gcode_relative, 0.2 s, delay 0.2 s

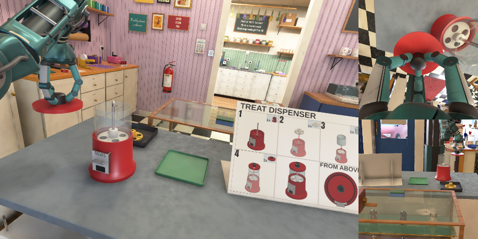R 583 -30 243, 1 0 -100, -50 -87 0, 29, tips 0 -23 151, 20 11 152, -19 11 152. Base. Camera 49 -312 410, 93 -10 -35, -6 -99 12

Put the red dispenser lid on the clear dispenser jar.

G91 G1 X8.9 Y-42.1 Z8.2 A0.0 B-0.1 C3.6 S13.7
